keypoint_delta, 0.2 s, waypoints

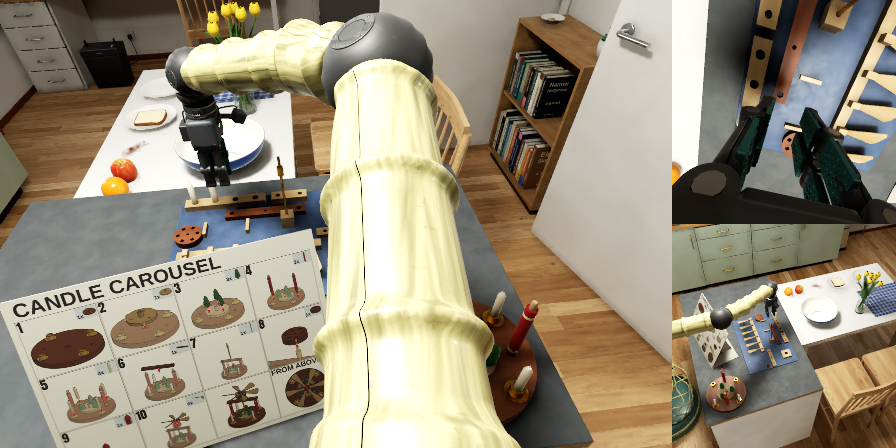R -283 552 760, 0 100 -2, 9 -2 -100, 31. Base. Camera 698, -2 69 73, 100 4 0

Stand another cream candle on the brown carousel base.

R455519546501499505500501505 B500500500
